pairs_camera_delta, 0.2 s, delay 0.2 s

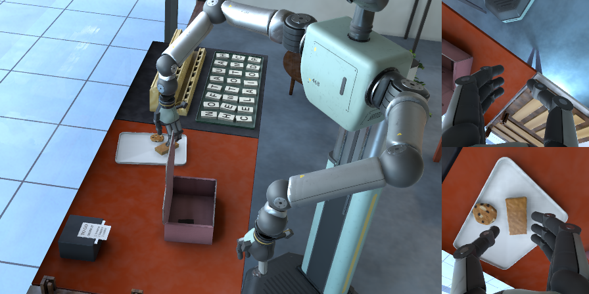R -214 -43 2143, -8 79 61, 70 48 -52, 56, tips 0 -38 145, 23 36 146, 0 36 146, -23 36 147. L 87 324 1539, -17 62 77, 33 77 -54, 39, tips 0 29 145, 23 -28 146, 0 -28 146, -23 -28 147. Base. Camera 1344, 8 -79 -60

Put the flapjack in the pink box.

R: position x=+5 y=+27 z=+17 rotation rx=+0.0 ry=+0.4 rz=+0.3 grip=+1 thumb thumb_x=+0 thumb_y=+0 thumb_z=+0 index index_x=+0 index_y=+0 index_z=+0 middle middle_x=+0 middle_y=+1 middle_z=+0 ring ring_x=+0 ring_y=+0 ring_z=+0 | L: position x=+0 y=+0 z=+0 rotation rx=+0.1 ry=+0.0 rz=+0.0 grip=+1 thumb thumb_x=+0 thumb_y=+1 thumb_z=+0 index index_x=+0 index_y=-1 index_z=+0 middle middle_x=+0 middle_y=+0 middle_z=+0 ring ring_x=+0 ring_y=+0 ring_z=+0 | base forward=+0 left=+0 turn_left=+0.0
